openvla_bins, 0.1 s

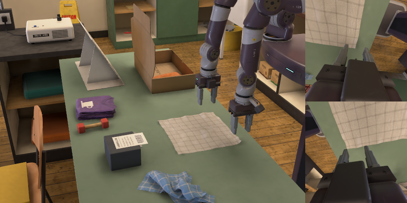R 232 -4 1589, 1 88 47, -96 13 -23, 50. L 340 106 1427, 2 89 46, 96 -14 22, 48. Base. Camera 815, -1 -89 -47

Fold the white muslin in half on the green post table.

122 127 126 128 129 128 136 124 125 126 128 128 128 134 128 128 128
